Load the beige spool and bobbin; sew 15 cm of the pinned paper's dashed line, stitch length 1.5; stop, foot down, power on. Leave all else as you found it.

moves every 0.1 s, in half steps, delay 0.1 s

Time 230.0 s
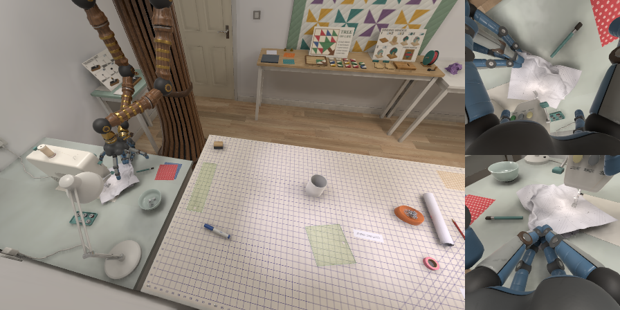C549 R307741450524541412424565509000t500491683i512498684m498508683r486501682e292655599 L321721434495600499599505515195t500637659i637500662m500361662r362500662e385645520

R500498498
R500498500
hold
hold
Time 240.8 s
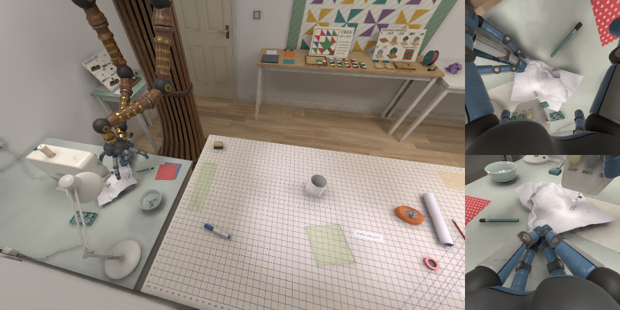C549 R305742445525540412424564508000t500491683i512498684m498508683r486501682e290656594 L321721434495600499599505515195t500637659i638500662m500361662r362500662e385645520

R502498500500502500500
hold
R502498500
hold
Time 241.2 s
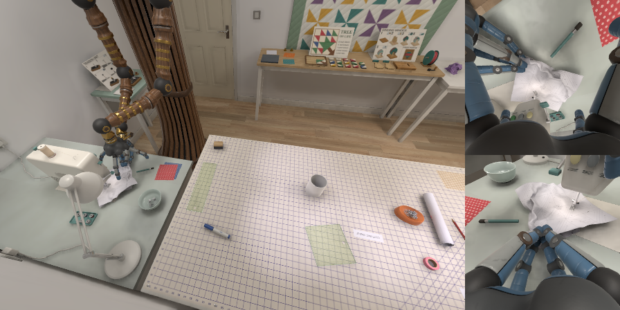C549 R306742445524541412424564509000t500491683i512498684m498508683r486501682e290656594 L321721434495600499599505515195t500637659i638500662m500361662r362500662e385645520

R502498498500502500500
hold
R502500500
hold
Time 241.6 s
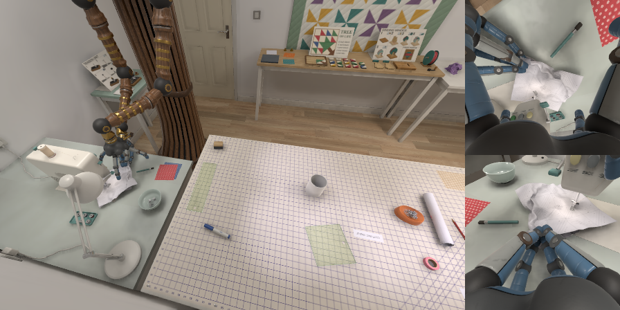C549 R306742444523541412424565510000t500491683i512498684m498508683r486501682e290656594 L321721434495600499599505515195t500637659i638500662m500361662r362500662e385645520

hold
hold
hold
R502498502
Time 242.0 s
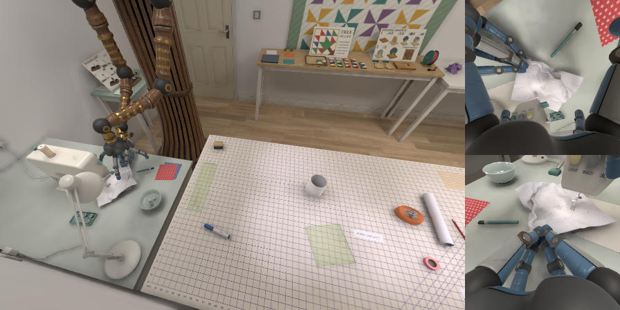C549 R306742444523541412424565510000t500491683i512498684m498508683r486501682e290656593 L321721434495600499599505515195t500637659i638500662m500361662r362500662e385645520

hold
hold
hold
R500498500
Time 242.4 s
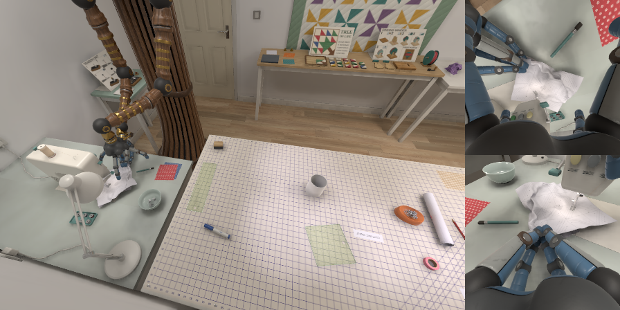C549 R306742444523541412424565510000t500491683i512498684m498508683r486501682e290656593 L321721434495600499599505515195t500637659i638500662m500361662r362500662e385645520

hold
R502500500
R502500500500502500500
hold
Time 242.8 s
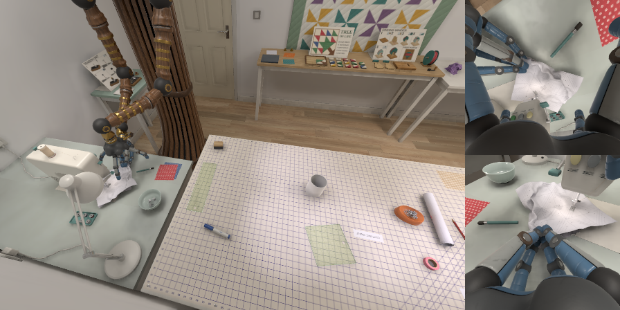C549 R306742444523541412424565510000t500491683i512498684m498508683r486501682e290656593 L321721434495600499599505515195t500637659i638500662m500361662r362500662e385645520

R500498500
hold
R500498500
hold
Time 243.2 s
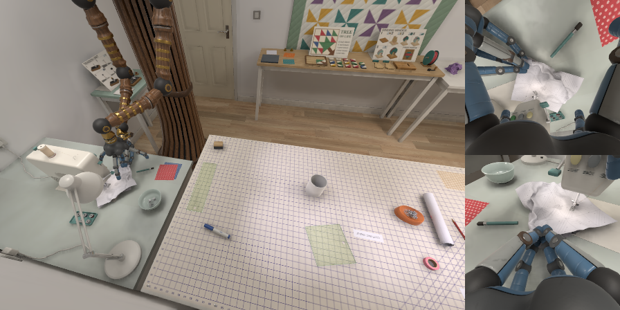C549 R306742444522541411424565510000t500491683i512498684m498508683r486501682e290656593 L321721434495600499599505515195t500637659i638500662m500361662r362500662e385645520

R500500500
R500500500
hold
hold
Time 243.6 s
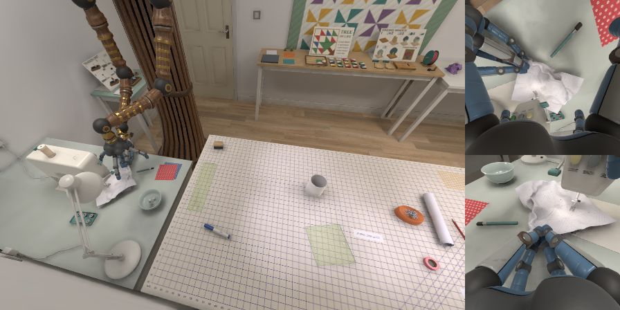C549 R306742443522541411424565510000t500491683i512498684m498508683r486501682e290656592 L321721434495600499599505515195t500637659i638500662m500361662r362500662e385645520

hold
hold
hold
hold
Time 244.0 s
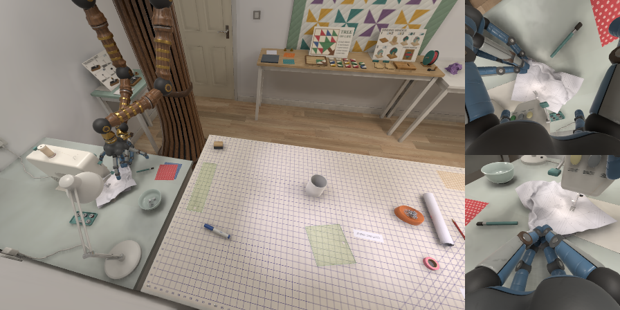C549 R306742443522541411424565510000t500491683i512499684m498508683r486501682e290656592 L321721434495600499599505515195t500637659i638500662m500361662r362500662e385645520

hold
R500498502
hold
R500498500
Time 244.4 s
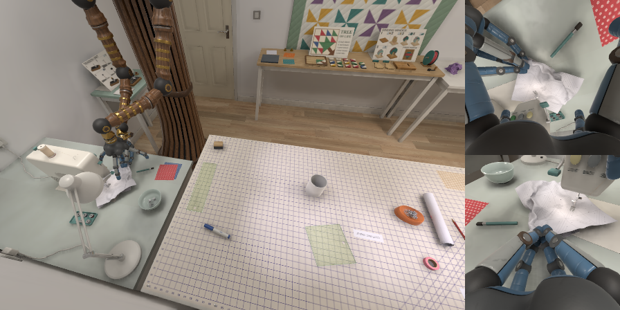C549 R306742443522541411424565510000t500491683i512498684m498508683r486501682e290656592 L321721434495600499599505515195t500637659i638500662m500361662r362500662e385645520

hold
hold
R498498500
hold
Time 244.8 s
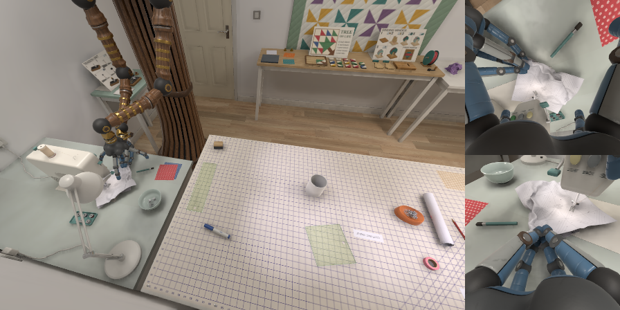C549 R306742443522541411424565510000t500491683i512498684m498508683r486501682e290656592 L321721434495600499599505515195t500637659i638500662m500361662r362500662e385645520

hold
hold
R500498500
hold
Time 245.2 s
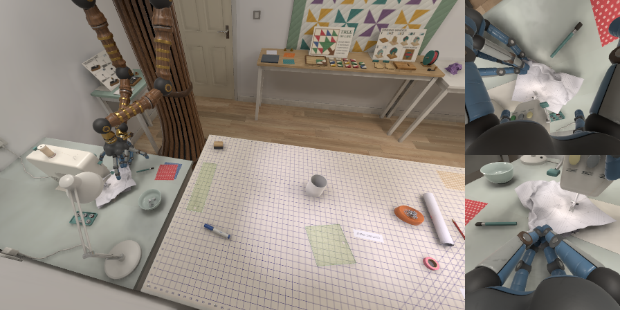C549 R306742443522541411424565510000t500491683i512498684m498508683r486501682e290656592 L321721434495600499599505515195t500637659i638500662m500361662r362500662e385645520

hold
hold
hold
R500500502500498500500
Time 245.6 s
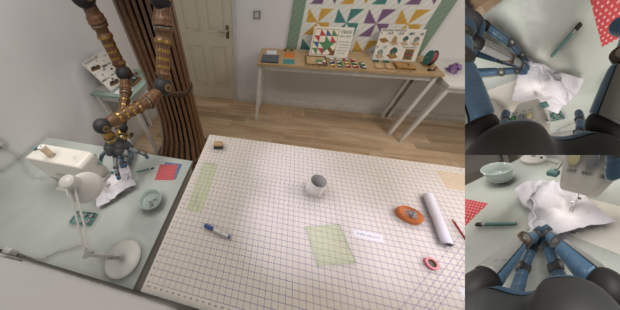C549 R306742442522541411424565510000t500491683i512498684m498508683r486501682e289656592 L321721434495600499599505515195t500637659i638500662m500361662r362500662e385645520

hold
R500498502
hold
hold
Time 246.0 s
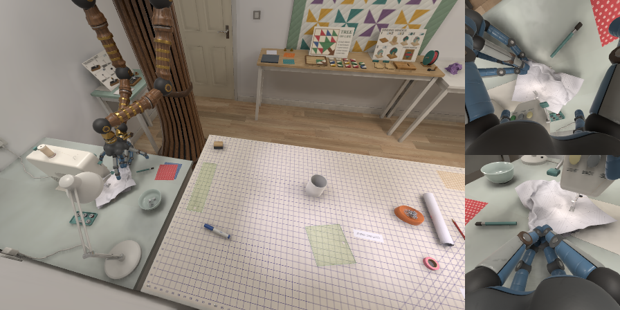C549 R306743443523541412424565510000t500491683i512498684m498508683r486501682e289656592 L321721434495600499599505515195t500637659i638500662m500361662r362500662e385645520

R502498500
R502498500500502500500
hold
R500498500
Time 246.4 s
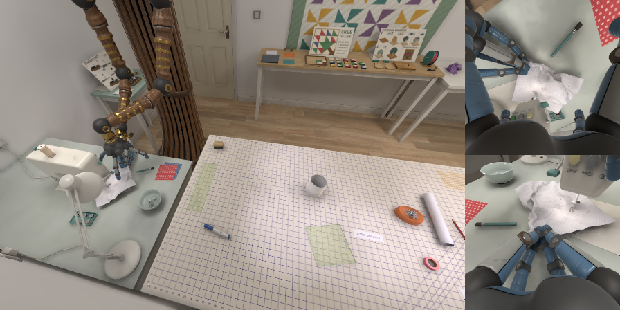C549 R306743442523541412424565510000t500491683i512498684m498508683r486501682e289656591 L321721434495600499599505515195t500637659i638500662m500361662r362500662e385645520

hold
R502500500
R502500500
hold
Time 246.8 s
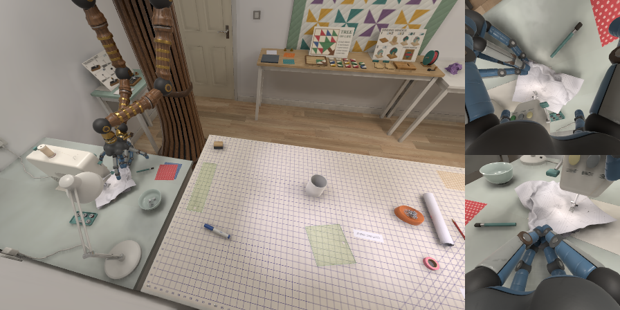C549 R306743442522541411424565511000t500491683i512498684m498508683r486501682e289656591 L321721434495600499599505515195t500637659i638500662m500361662r362500662e385645520

R500498500500502500500
hold
R502498500
hold
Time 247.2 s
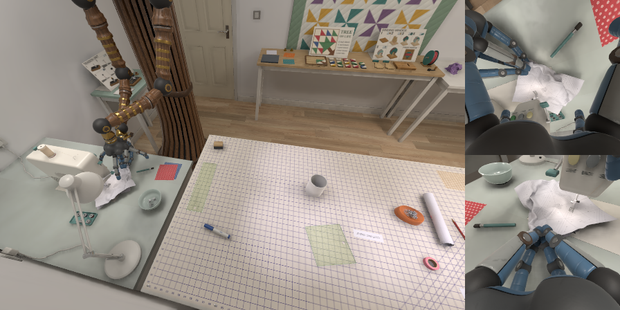C549 R306743441522541411425565511000t500491683i512498684m498508683r486501682e289656591 L321721434495600499599505515195t500637659i638500662m500361662r362500662e385645520

hold
hold
hold
hold
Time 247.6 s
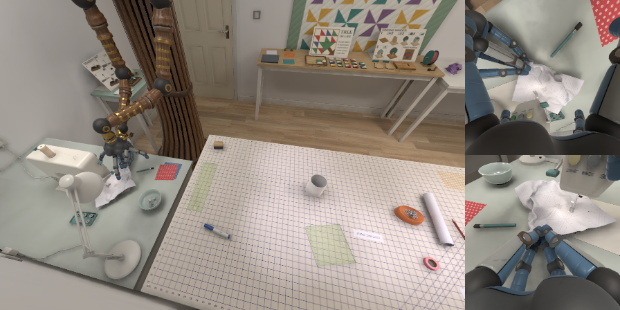C549 R306743441522541411425565511000t500491683i512499684m498508683r486501682e289656591 L321721434495600499599505515195t500637659i638500662m500361662r362500662e385645520

hold
hold
hold
R500500500
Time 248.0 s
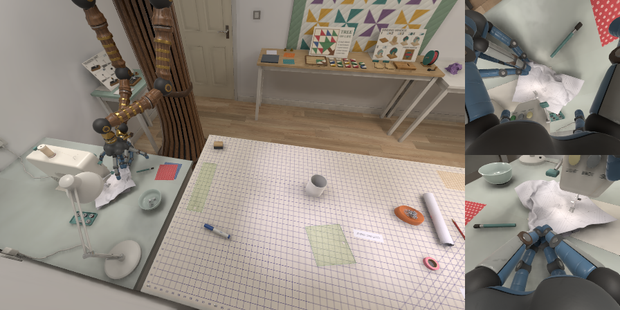C549 R306743441522541411425565511000t500491683i512499684m498508683r486501682e289656591 L321721434495600499599505515195t500637659i638500662m500361662r362500662e385645520

hold
hold
R500498500
hold
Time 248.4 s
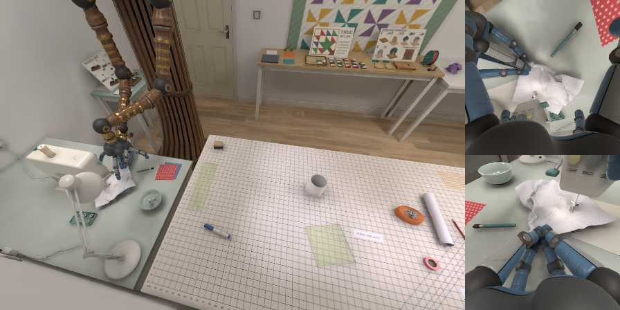C549 R306743441522541411425565511000t500491683i512498684m498508683r486501682e289656590 L321721434495600499599505515195t500637659i638500662m500361662r362500662e385645520

hold
R500500500
hold
R500498500
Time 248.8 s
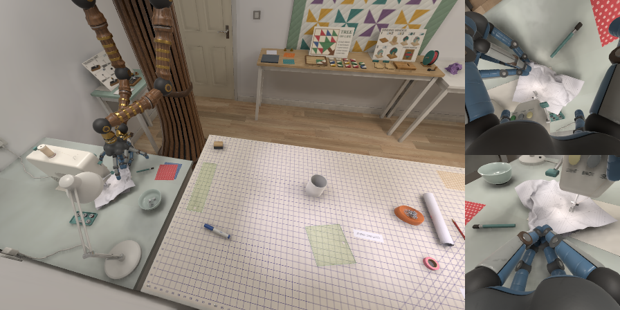C549 R306743441522541411425565511000t500491683i512498684m498508683r486501682e289656590 L321721434495600499599505515195t500637659i638500662m500361662r362500662e385645520

hold
R500498500
hold
hold
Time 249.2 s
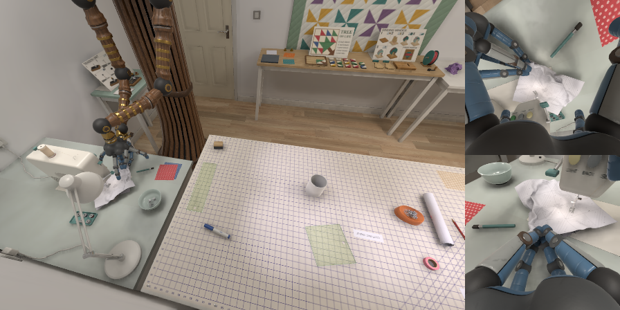C549 R306743440522541411425565511000t500491683i512499684m498508683r486501682e289656589 L321721434495600499599505515195t500637659i638500662m500361662r362500662e385645520

hold
hold
hold
hold
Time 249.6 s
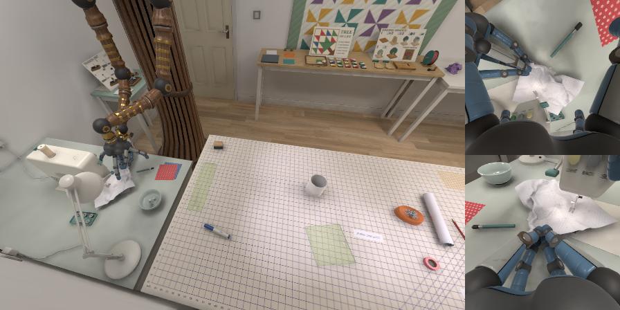C549 R306743440522541411425565511000t500491683i512498684m498508683r486501682e289656589 L321721434495600499599505515195t500637659i638500662m500361662r362500662e385645520

hold
hold
hold
R500498500
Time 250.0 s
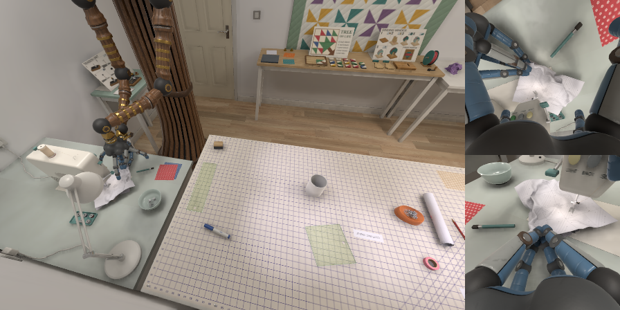C549 R306743440522541411425565511000t500491683i512499684m498508683r486501682e289656589 L321721434495600499599505515195t500637659i638500662m500361662r362500662e385645520

hold
hold
hold
R500498500
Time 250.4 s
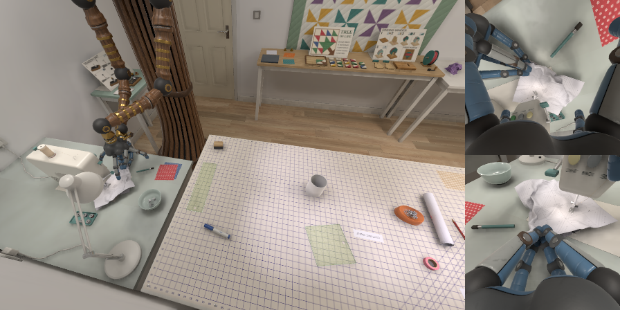C549 R306743440522541411425565511000t500491683i512499684m498508683r486501682e288656589 L321721434495600499599505515195t500637659i638500662m500361662r362500662e385645520

hold
hold
R500498500
hold
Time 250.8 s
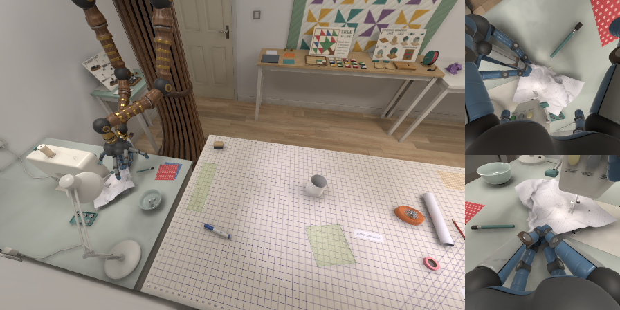C549 R306743440522541411425565511000t500491683i512499684m498508683r486501682e288656589 L321721434495600499599505515195t500637659i638500662m500361662r362500662e385645520

hold
hold
hold
hold
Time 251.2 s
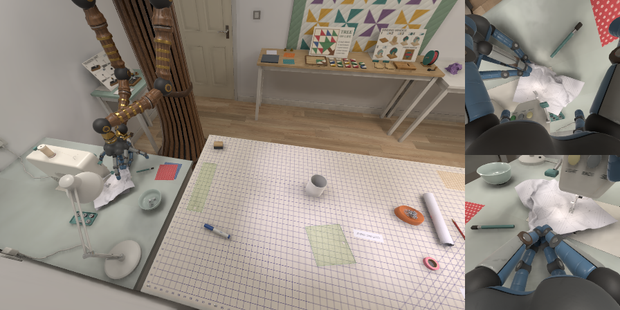C549 R306743440522541411425565511000t500491683i512499684m498508683r486501682e288656589 L321721434495600499599505515195t500637659i638500662m500361662r362500662e385645520

hold
hold
hold
R502498500500502500500
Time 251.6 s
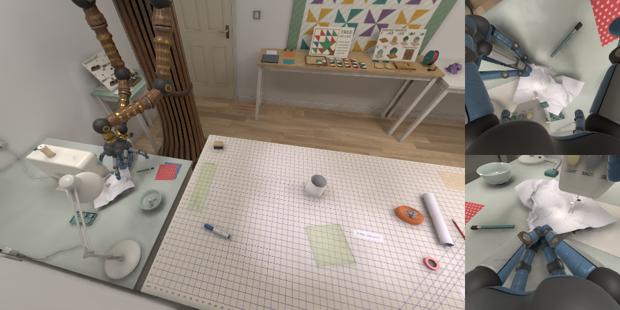C549 R306743440522541411425565511000t500491683i512499684m498508683r486501682e288656589 L321721434495600499599505515195t500637659i638500662m500361662r362500662e385645520

hold
hold
R502498500
hold
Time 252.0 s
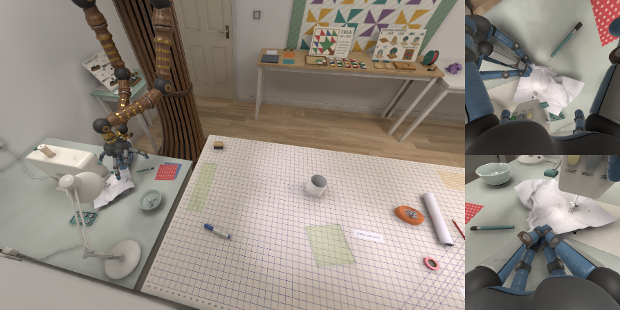C549 R306743439521541411425565512000t500491683i512499684m498508683r486501682e288656588 L321721434495600499599505515195t500637659i638500662m500361662r362500662e385645520

R502498500500502500500
hold
hold
R500498500
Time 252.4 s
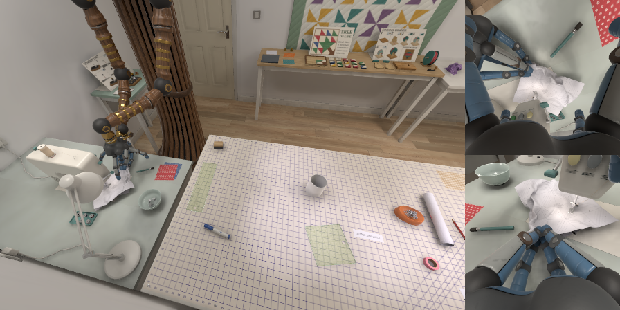C549 R306743439520541411425565513000t500491683i512499684m498508683r486501682e288656588 L321721434495600499599505515195t500637659i638500662m500361662r362500662e385645520

hold
hold
hold
hold
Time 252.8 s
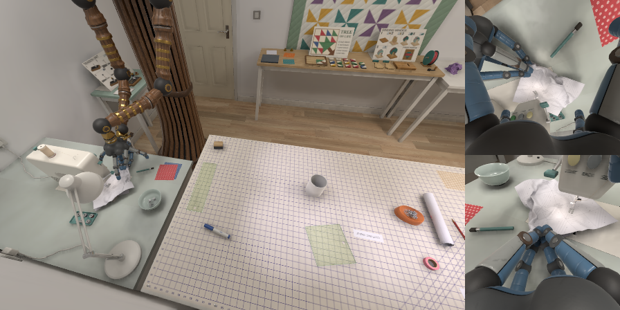C549 R306743439520541411425565513000t500491683i512499684m498508683r486501682e288656588 L321721434495600499599505515195t500637659i638500662m500361662r362500662e385645520

hold
hold
hold
hold
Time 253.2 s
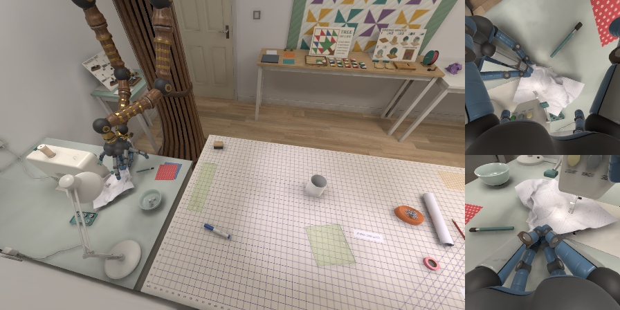C549 R306743439520541411425565513000t500491683i512499684m498508683r486501682e288656588 L321721434495600499599505515195t500637659i638500662m500361662r362500662e385645520

R502500502
R502500502500502500500
R502498500
hold
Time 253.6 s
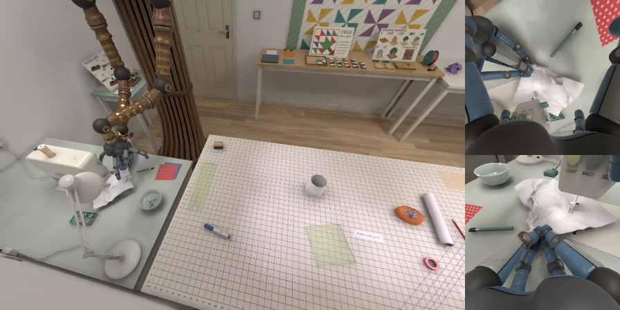C549 R306743438520541411425565513000t500491683i512499684m498508683r486501682e288656588 L321721434495600499599505515195t500637659i638500662m500361662r362500662e385645520

R502498500
hold
R502498500500502502500
R502498500
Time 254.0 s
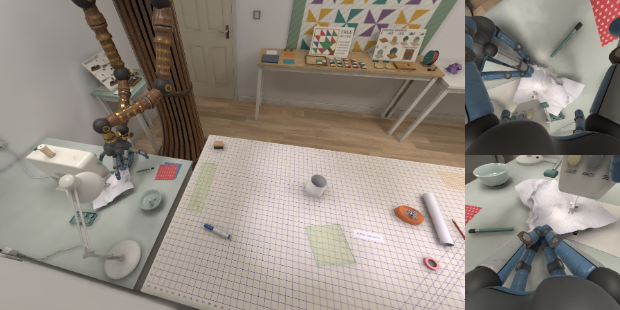C549 R306743438519541411425565513000t500491683i512499684m498508683r486501682e288656587 L321721434495600499599505515195t500637659i638500662m500361662r362500662e385645520

hold
R502498500
hold
hold
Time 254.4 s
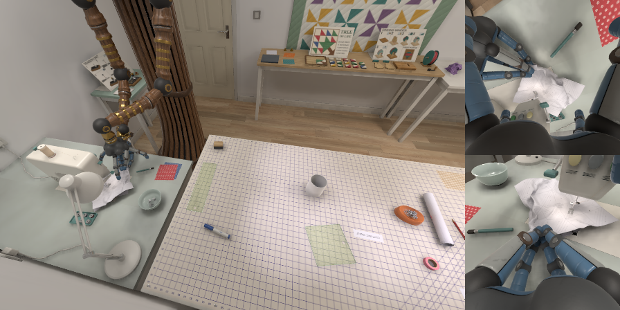C549 R307743438518541411425564514000t500491683i512499684m498508683r486501682e288656587 L321721434495600499599505515195t500637659i638500662m500361662r362500662e385645520

hold
R500498502
hold
hold
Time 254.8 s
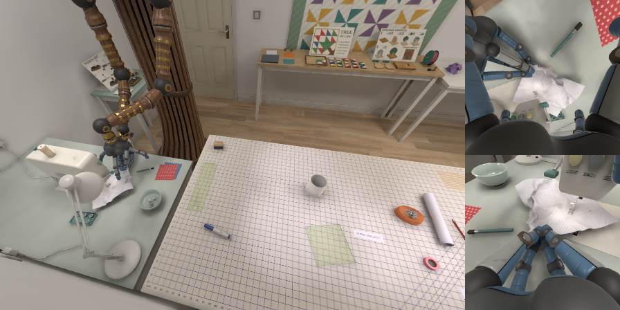C549 R307743438518541411425564514000t500491683i512499684m498508683r486501682e288656587 L321721434495600499599505515195t500637659i638500662m500361662r362500662e385645520

hold
hold
hold
hold
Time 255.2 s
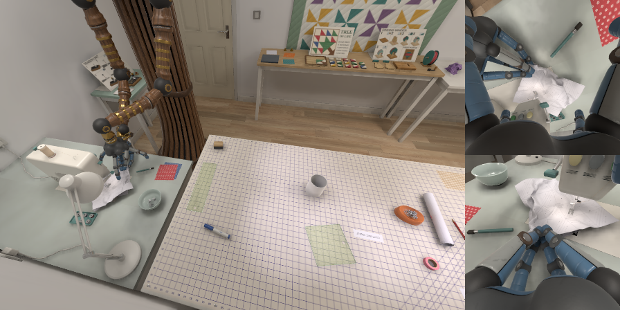C549 R306743438518541411425564514000t500491683i512499684m498508683r486501682e288656587 L321721434495600499599505515195t500637659i638500662m500361662r362500662e385645520

R500498500500502500500
hold
R500498500
R502498500
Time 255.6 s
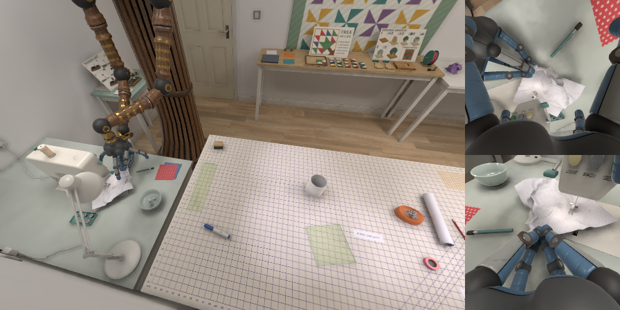C549 R306744437518541411425564515000t500491683i512499684m498508683r486501682e288656586 L321721434495600499599505515195t500637659i638500662m500361662r362500662e385645520

hold
R500498500
R502498500498502500500
hold
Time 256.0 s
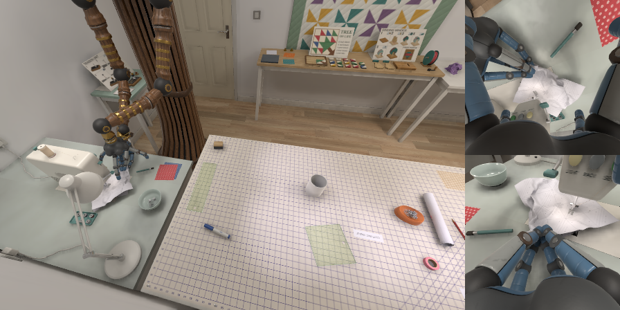C549 R307744437517541411425564515000t500491683i512499684m498508683r486501682e288656586 L321721434495600499599505515195t500637659i638500662m500361662r362500662e385645520

R498498500
hold
hold
hold
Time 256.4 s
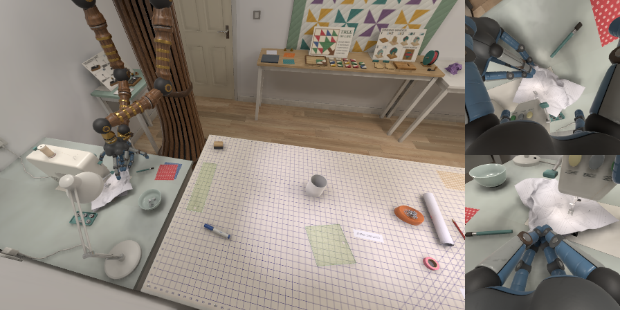C549 R307744437517540410425564515000t500491683i512499684m498508683r486501682e288656586 L321721434495600499599505515195t500637659i638500662m500361662r362500662e385645520

hold
hold
hold
R500496502
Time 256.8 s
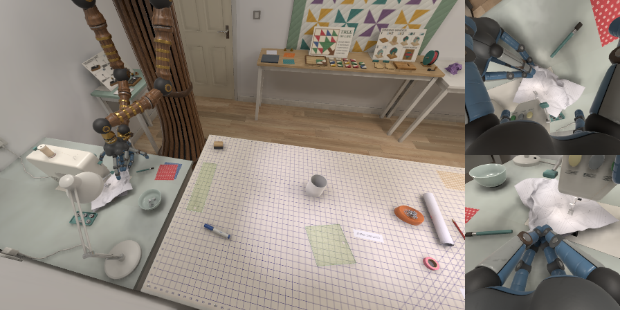C549 R307744437517540410425564515000t500491683i512499684m498508683r486501682e288656585 L321721434495600499599505515195t500637659i638500662m500361662r362500662e385645520

hold
hold
hold
hold
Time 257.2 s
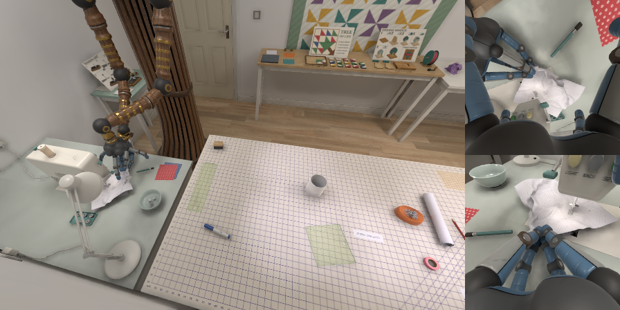C549 R307744436517540410425564515000t500491683i512499684m498508683r486501682e288656586 L321721434495600499599505515195t500637659i638500662m500361662r362500662e385645520

hold
hold
R502498504
hold
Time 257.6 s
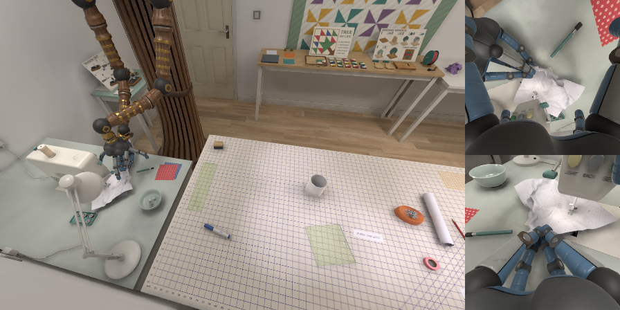C549 R307744436517540410425564515000t500491683i512499684m498508683r486501682e288656586 L321721434495600499599505515195t500637659i638500662m500361662r362500662e385645520

R500498502
hold
R498498502
R498498502500498500500
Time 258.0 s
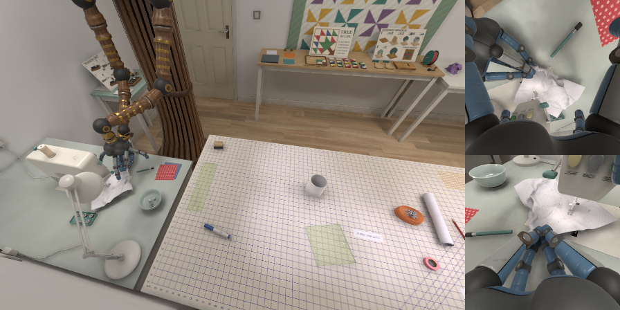C549 R307744436517540410425564515000t500491683i512499684m498508683r486501682e288656585 L321721434495600499599505515195t500637659i638500662m500361662r362500662e385645520

hold
hold
R498498500
hold
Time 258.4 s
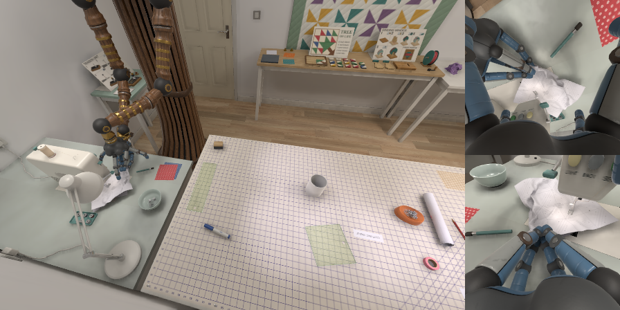C549 R306744436517540410425564514000t500491683i512499684m498508683r486501682e288656585 L321721434495600499599505515195t500637659i638500662m500361662r362500662e385645520

hold
R498498502500498500500
hold
hold
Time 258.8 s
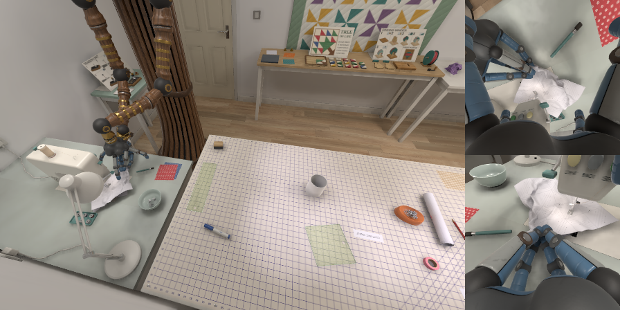C549 R306744436518540410425564514000t500491683i512498684m498508683r486501682e287655585 L321721434495600499599505515195t500637659i638500662m500361662r362500662e385645520

hold
hold
hold
hold
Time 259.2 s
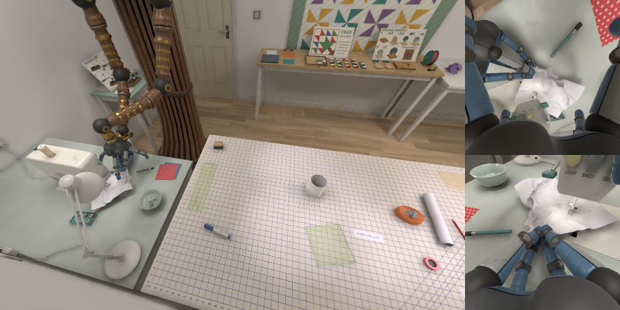C549 R306744436518540410425564514000t500491683i512499684m498508683r486501682e287655585 L321721434495600499599505515195t500637659i638500662m500361662r362500662e385645520

hold
hold
hold
hold
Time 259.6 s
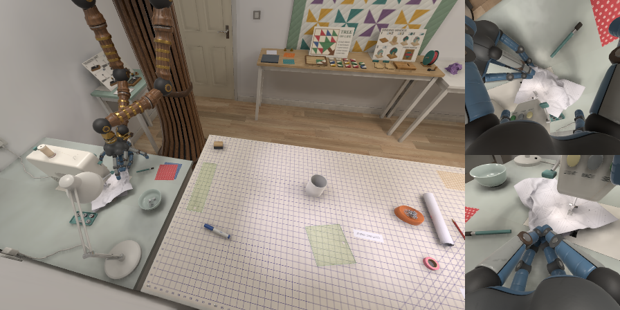C549 R306744436518540410425564514000t500491683i512499684m498508683r486501682e287655585 L321721434495600499599505515195t500637659i638500662m500361662r362500662e385645520

R500496502
R498496500
R498498500500498500500
R498498502
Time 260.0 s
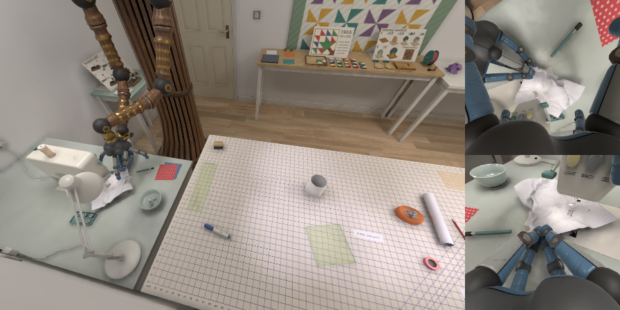C549 R306744436518540410425564514000t500491683i512499684m498508683r486501682e287655585 L321721434495600499599505515195t500637659i638500662m500361662r362500662e385645520

R498498502
R498498502
R498498500500498500500
R498498500
